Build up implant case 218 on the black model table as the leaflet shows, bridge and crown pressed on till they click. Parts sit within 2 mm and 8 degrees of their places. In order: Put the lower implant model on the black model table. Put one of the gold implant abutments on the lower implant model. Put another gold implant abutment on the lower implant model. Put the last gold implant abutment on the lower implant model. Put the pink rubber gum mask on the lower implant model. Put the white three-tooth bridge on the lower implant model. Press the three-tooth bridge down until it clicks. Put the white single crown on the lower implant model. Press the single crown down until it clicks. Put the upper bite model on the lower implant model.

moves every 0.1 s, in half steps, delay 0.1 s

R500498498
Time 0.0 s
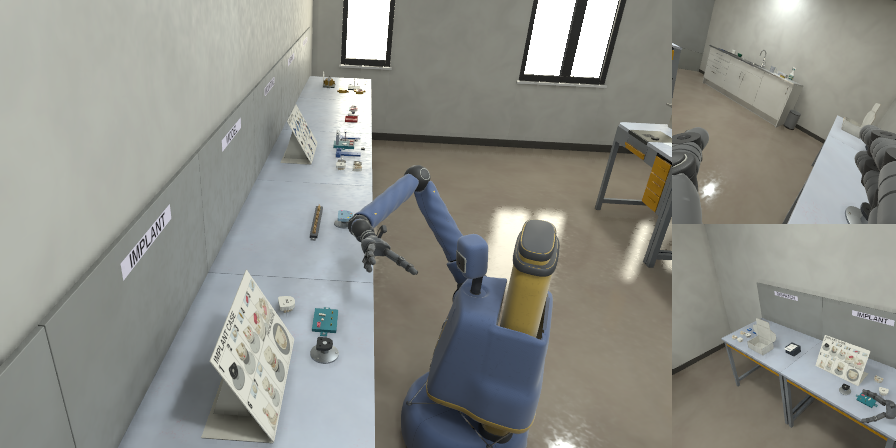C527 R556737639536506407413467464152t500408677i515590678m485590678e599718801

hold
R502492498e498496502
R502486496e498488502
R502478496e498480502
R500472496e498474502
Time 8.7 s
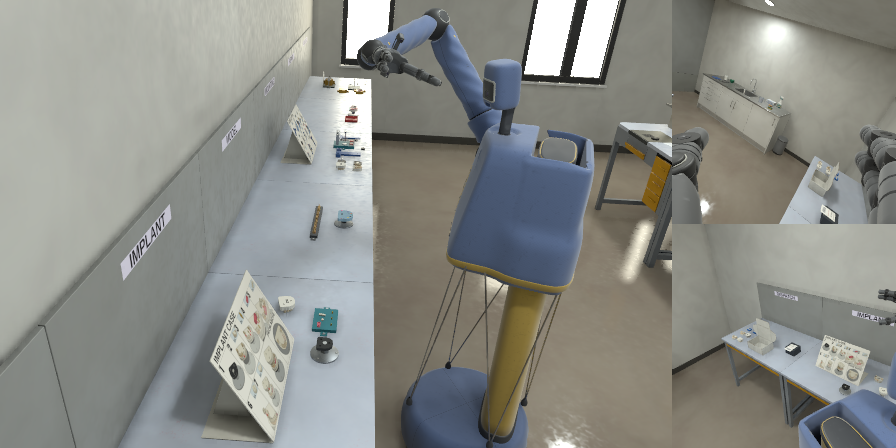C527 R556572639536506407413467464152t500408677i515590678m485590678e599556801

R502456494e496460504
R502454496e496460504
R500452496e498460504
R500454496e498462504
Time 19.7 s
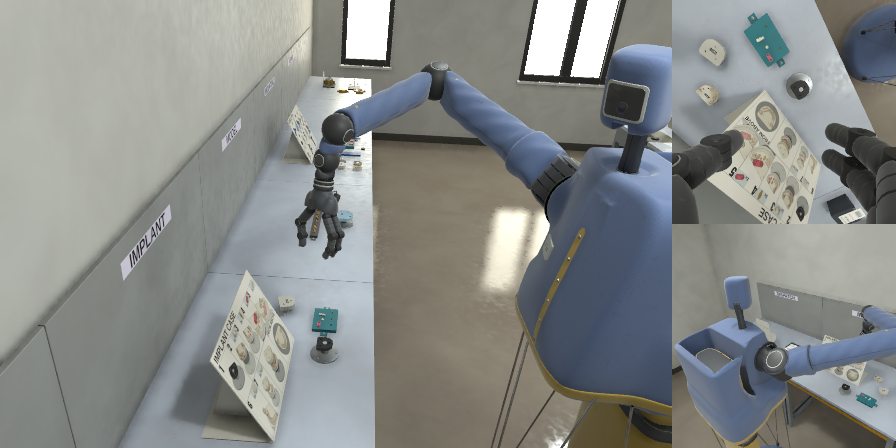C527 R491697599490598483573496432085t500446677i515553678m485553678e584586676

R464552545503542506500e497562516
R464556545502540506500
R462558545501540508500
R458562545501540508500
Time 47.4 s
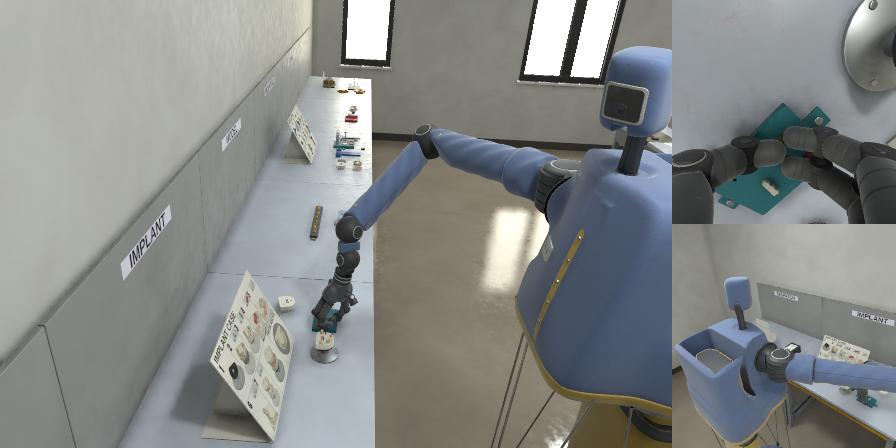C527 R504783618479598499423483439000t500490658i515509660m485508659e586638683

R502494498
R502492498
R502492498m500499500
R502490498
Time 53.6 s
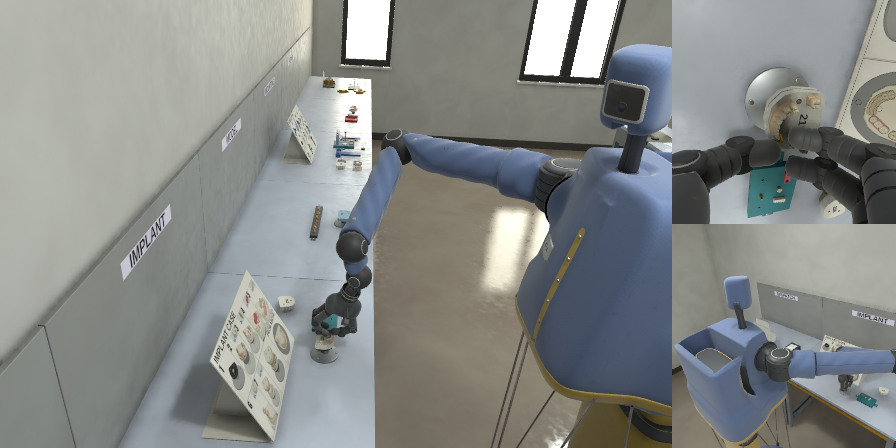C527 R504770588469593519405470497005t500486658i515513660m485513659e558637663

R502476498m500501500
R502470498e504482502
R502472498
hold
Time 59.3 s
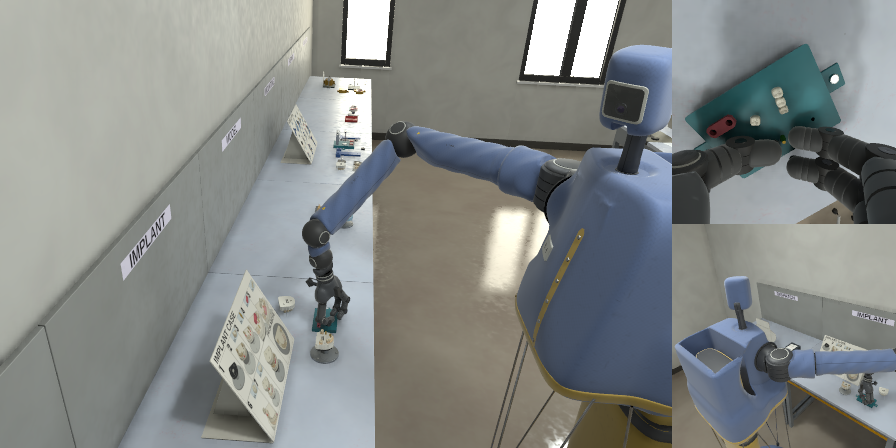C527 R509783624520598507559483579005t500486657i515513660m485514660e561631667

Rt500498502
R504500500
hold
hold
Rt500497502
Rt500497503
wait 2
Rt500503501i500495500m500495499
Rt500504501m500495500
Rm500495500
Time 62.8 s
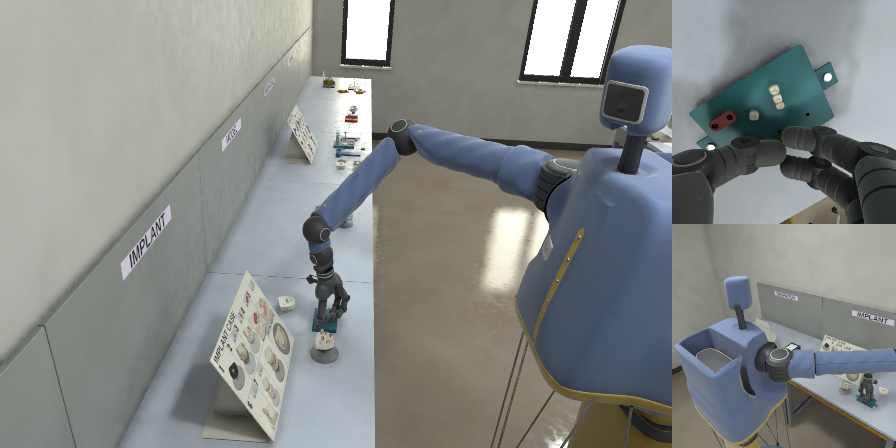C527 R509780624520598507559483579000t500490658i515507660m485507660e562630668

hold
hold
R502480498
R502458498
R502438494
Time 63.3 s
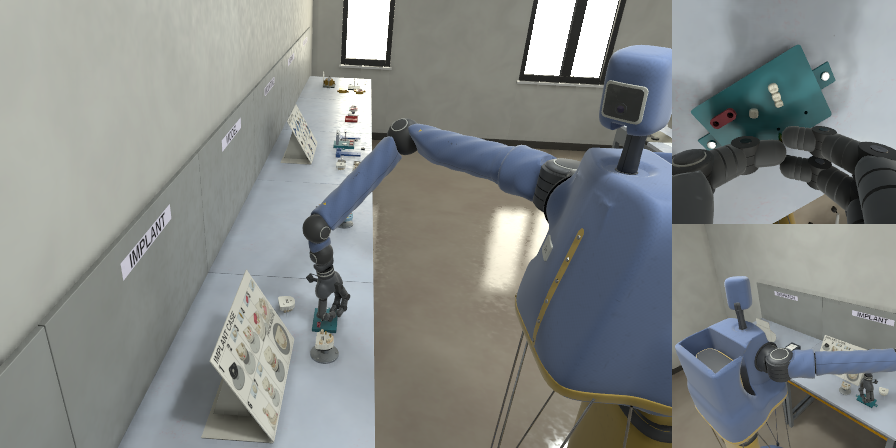C527 R509778624520598507559483579000t500490658i515507660m485507660e563629668

R503430488e506464502
R498430472502498498500e492464495
R496440454502496496500
R493460437502496494500
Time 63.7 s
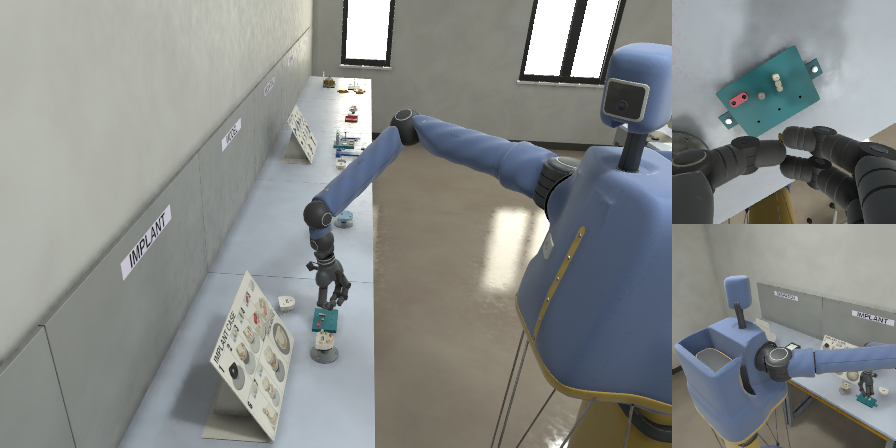C527 R509765620520598508558482579000t500490658i515507660m485507660e564622670

R492476427502496494500
R492488421502494494500
R493494419504494494500e442502447
R493496419502494496500e443502441
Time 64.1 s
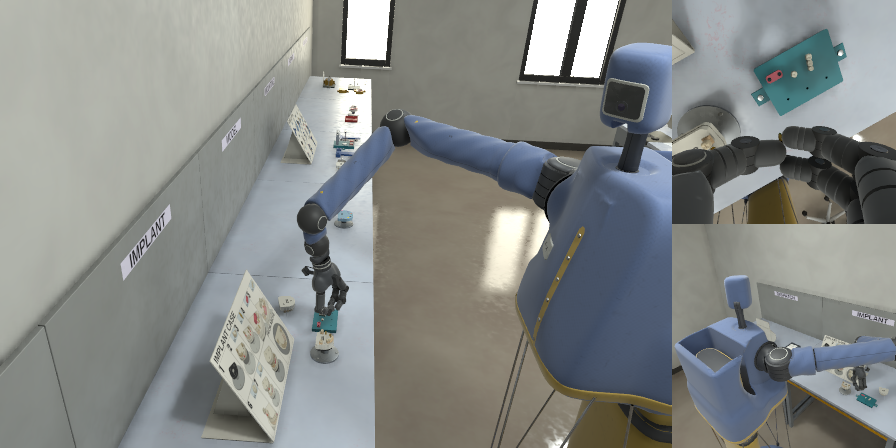C527 R507761608523597510555479581000t500490658i515507660m485507660e556620662

R493498419502496494500
R491496419502496494500
R493500419502494494500e442496429
R494500421502494496500e442476423
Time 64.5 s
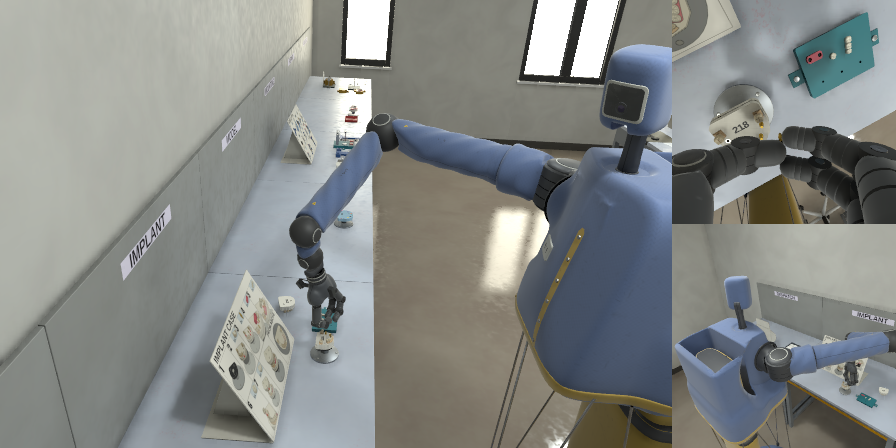C527 R505761589526596513551475582000t500490658i515507660m485507660e544621649

R494498429502496496500
R494504447
R498516472500498498500
R501512490
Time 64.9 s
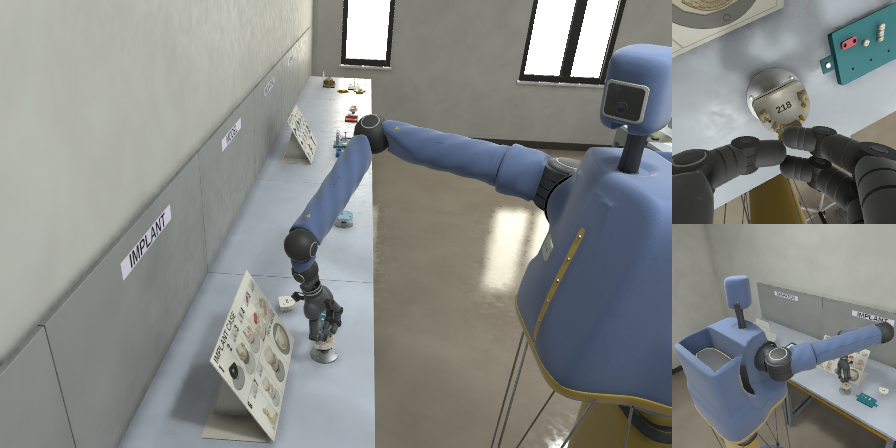C527 R504762577528595515548472583000t500490658i515507660m485507660e534618635

hold
hold
hold
R498506496504500500500
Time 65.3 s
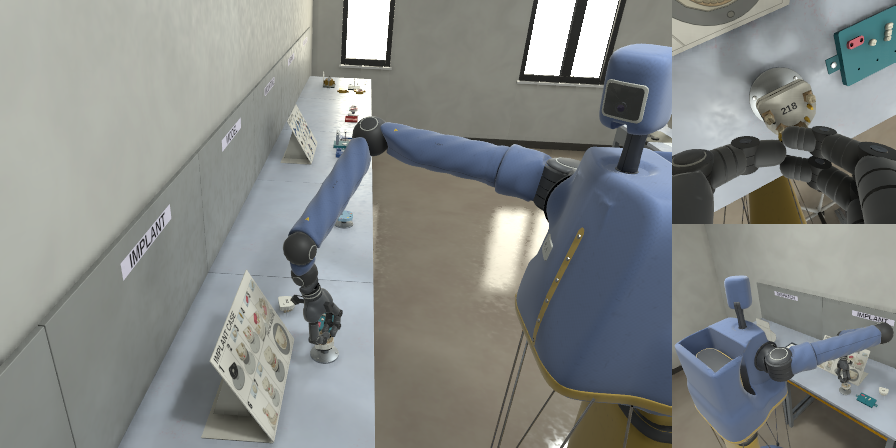C527 R504763576528595515547473584000t500490658i515507660m485507660e533620634

R496514496506498498500
R498520496
R500516498502500500500i500498499
R502508500
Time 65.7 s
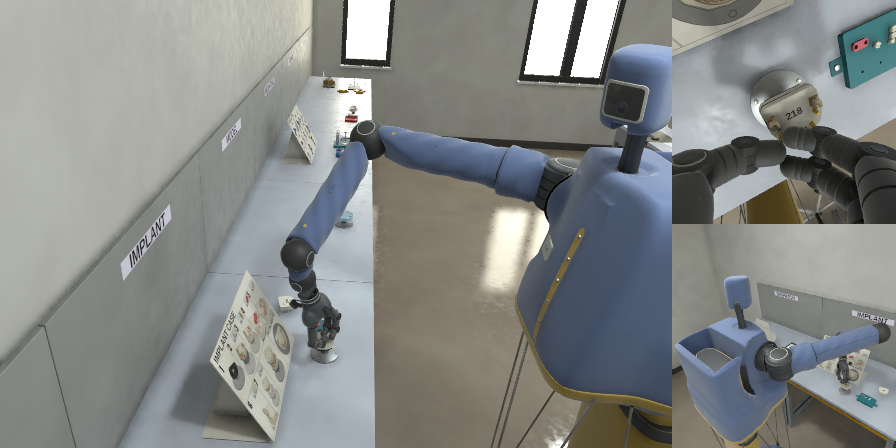C527 R503766576529594518546470583000t500490658i515507660m485507660e531622631

R502500498
Ri500499499
hold
hold
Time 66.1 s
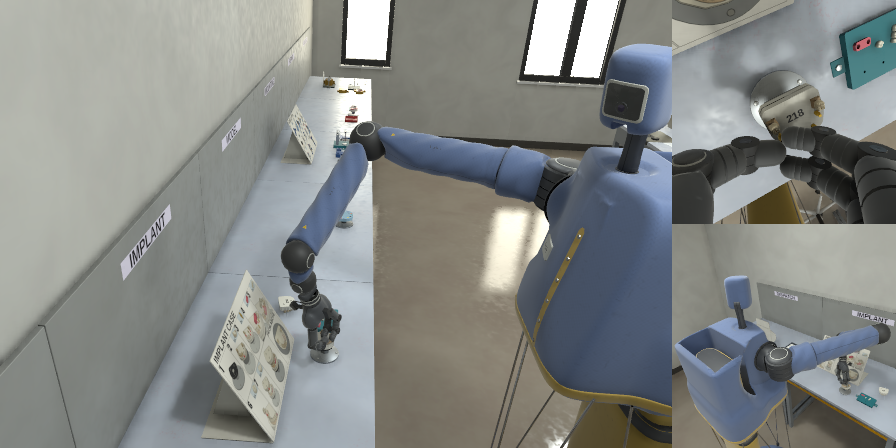C527 R503768576529594518547470583000t500490658i515507660m485507660e531623631

R502500498
R502502500498500502500
R502502500
R504502500
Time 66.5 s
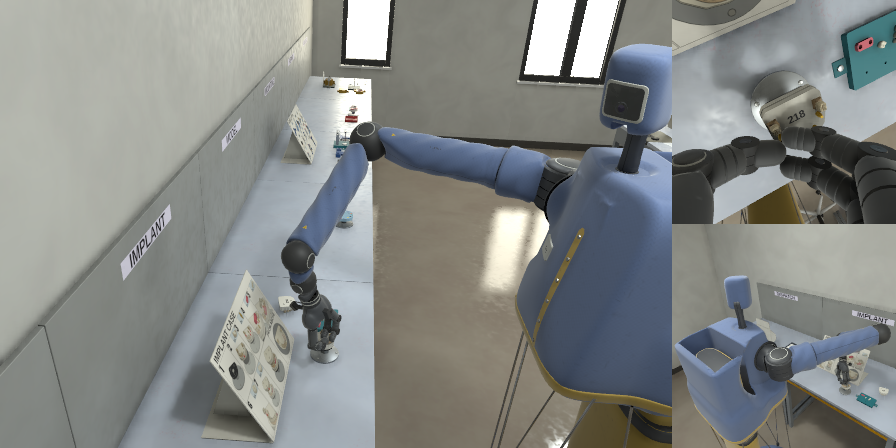C527 R503768576528594517547471583000t500490658i515507659m485507660e531623631

hold
hold
hold
Ri500500501
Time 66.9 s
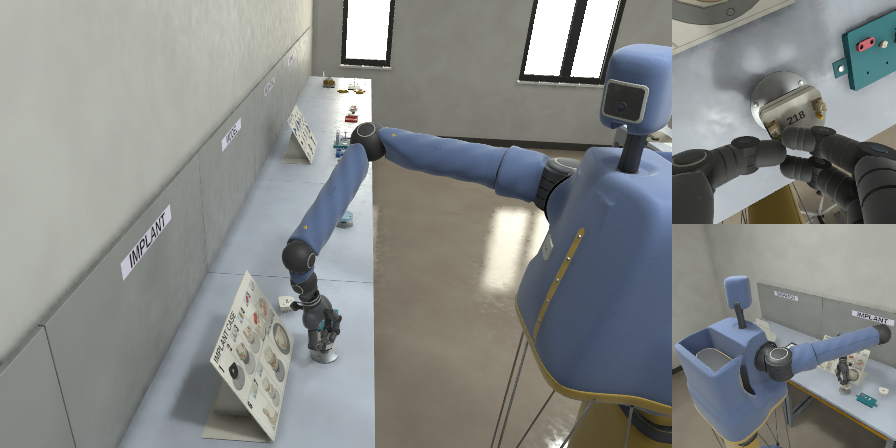C527 R503769576528594517547471584000t500491658i515507659m485507660e531623632

Rt500498500i500503500m500503500
Rt500495501i500506501m500505501
Rt500495501i500507501m500506501
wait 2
Rt500499500
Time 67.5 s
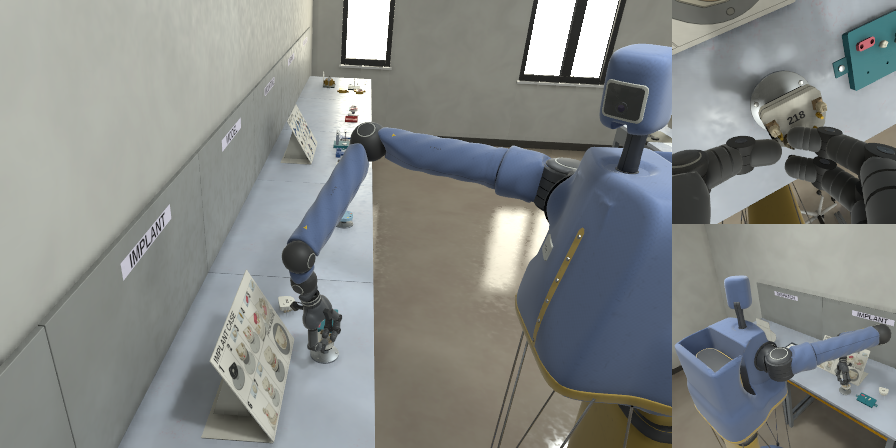C527 R503769576528594517547471584004t500486659i515513660m485513660e531623632

hold
R502492498
R502484498
R500476498
R500470498
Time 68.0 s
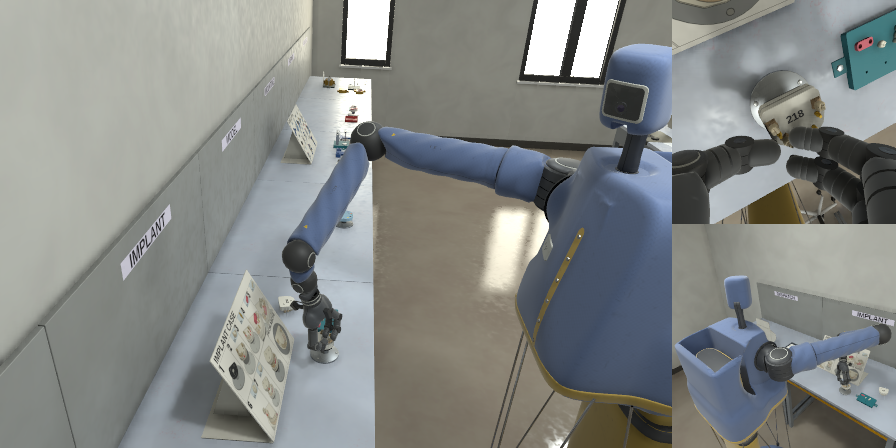C527 R503768576528594517547471584006t500485658i515514660m485513661e532623632

R500472498
hold
hold
hold
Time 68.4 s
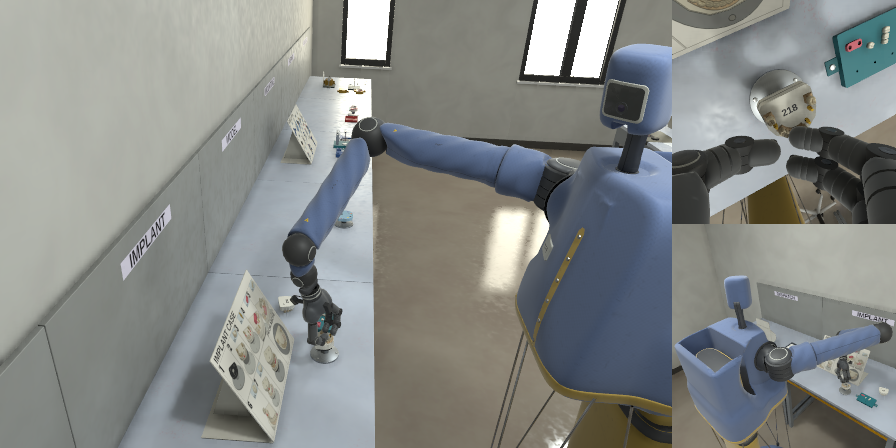C527 R503763576528595517547471584006t500485658i515514660m485513661e532620633

hold
R502486500502508502500t500496500i500504500m500504499
R502476504504518504500
R499480510509536509500e511492517
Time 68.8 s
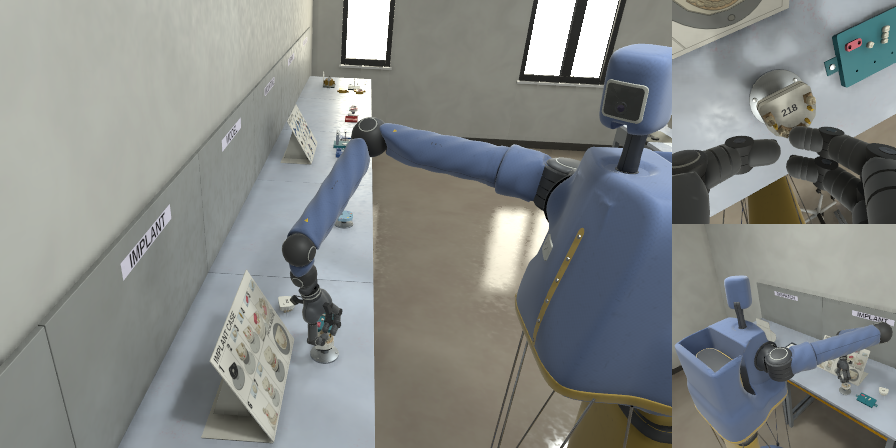C527 R503763576528594517548471583007t500484658i515514660m485514660e533620633

R499490516513552511500m500502500
R498496520515562513500
R498498522517566513500
R498498522517568513500e514500521
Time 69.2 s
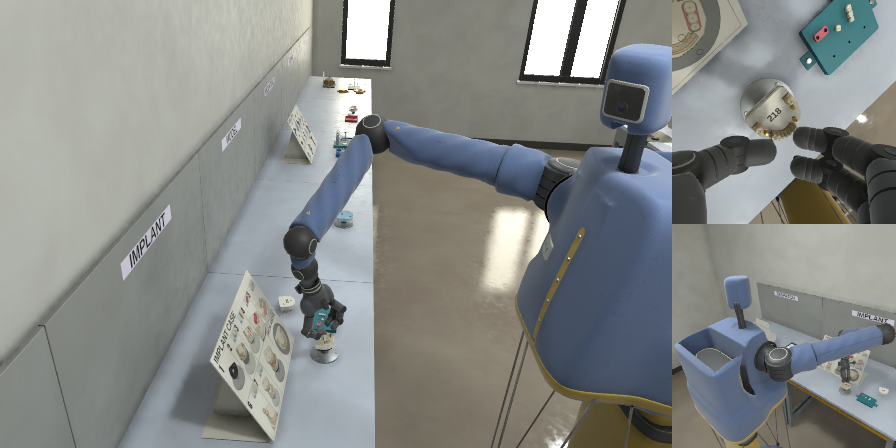C527 R502760580526595515575470559014t500481658i515517660m485517660e536619638

R496498520515568513500e509484511
R498496522515568513500e514490519
R498496520515568513500
R498500522513568513500
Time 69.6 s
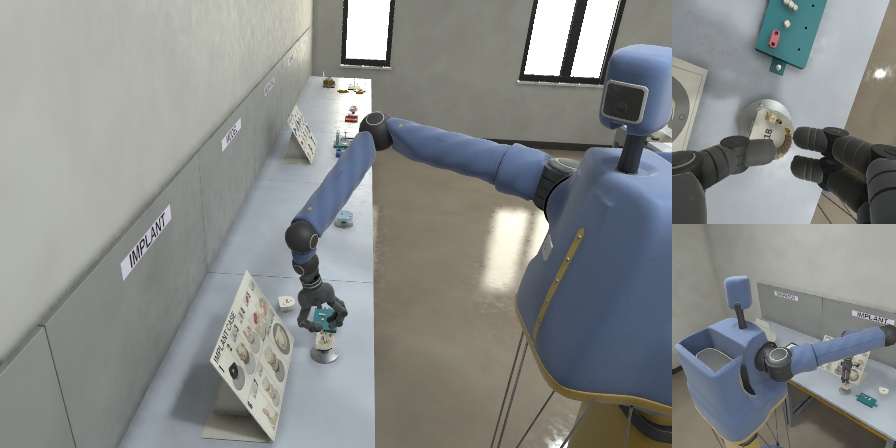C527 R501761584524596513596474513014t500481658i515518660m485517660e539618642

R496498522513568511500
R496498522513568511500
R498498520513568511500e520512526
R498498522513568511500
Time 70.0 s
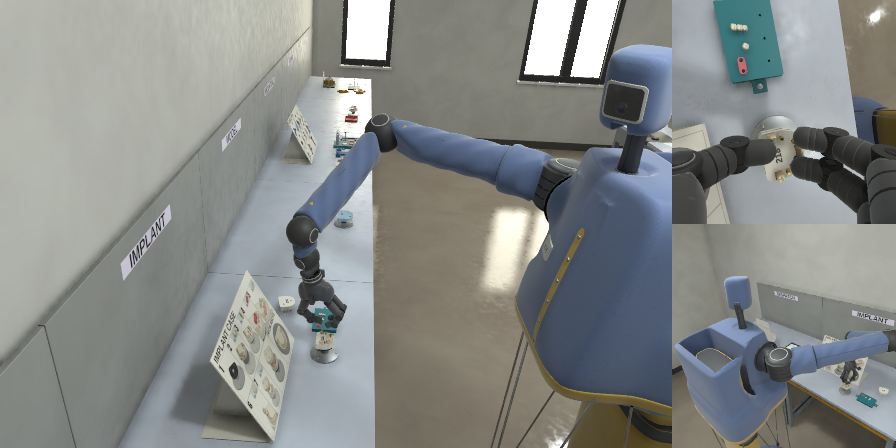C527 R500761589522597511592483464014t500481658i515518660m485517660e543621649

R498496522513570511500
R498498522511570511500
R498498520511568509500
R498498522511568509500e518508522
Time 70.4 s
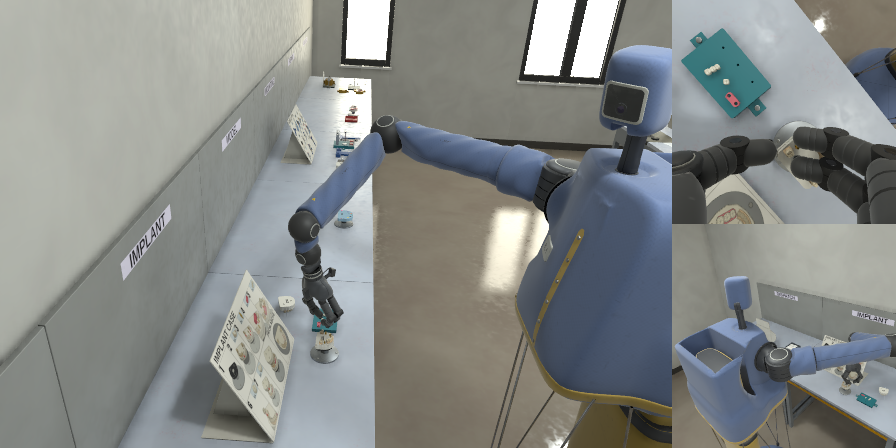C527 R500761594520598509563494423014t500481658i515518660m485517660e548624654

R498498520509570509500e515486515
R496496520509570509500e513484513
R498496522509570509500e519500518
R498498522509570507500
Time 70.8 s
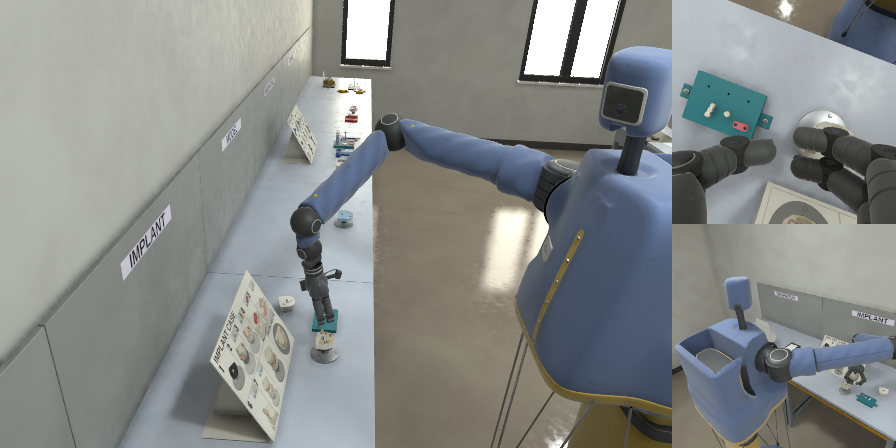C527 R499761599518598507518503402014t500481658i515518660m485517660e552623658

R498500522509570507500
R496496522507568507500
R498498522507568507500e522514522
R498498520507570507500e520512520
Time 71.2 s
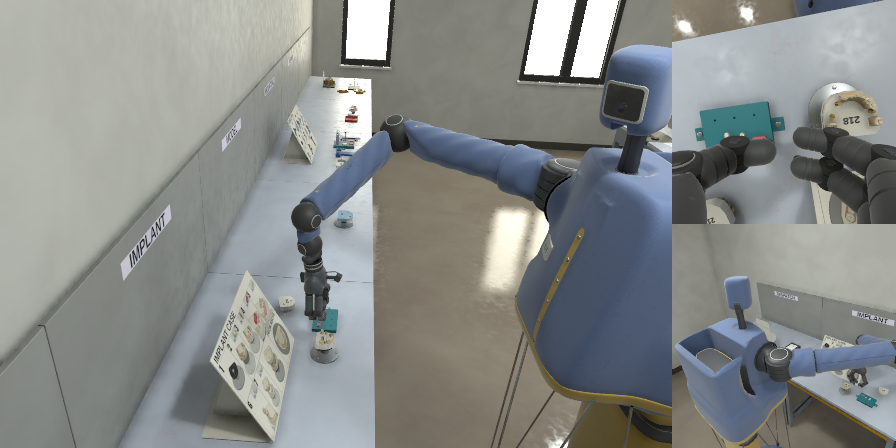C527 R498761604516599504468509406014t500481658i515518660m485517660e556626663

R498498520507570507500
R498498520507570507500
R498500522508570505500
R498506522506570504500e519516516
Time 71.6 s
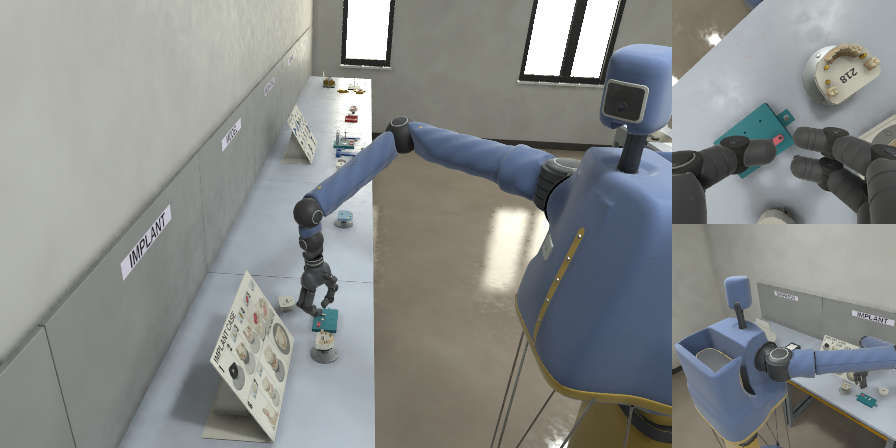C527 R497762609513599502426511433014t500481658i515518660m485517660e561628667

R496512522506570504500
R498522522506568504500
R499532518504564504500
R499546514502550502500
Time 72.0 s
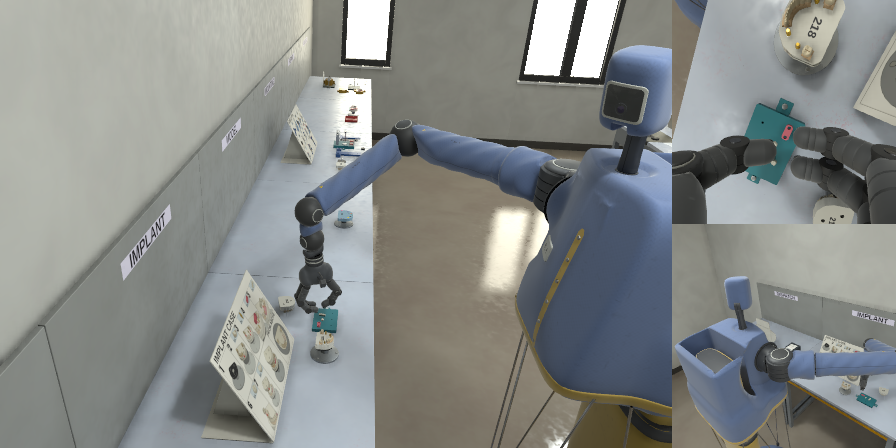C527 R496765614511599501403511478014t500481658i515518660m485517660e565632670

R499554510502536502500e502534498
R500548504502518502500e495524494
R500534498502506502500
R502518496
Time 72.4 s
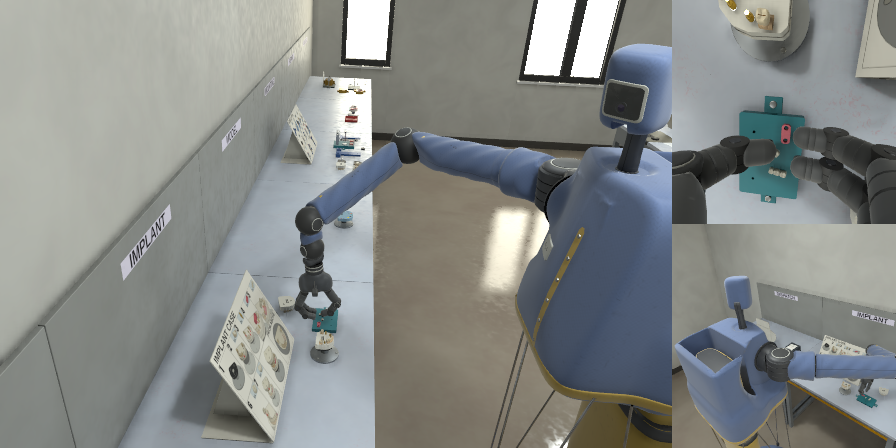C527 R495775616510600499401510506014t500481658i515518660m485517660e566638670

hold
hold
hold
R502508498
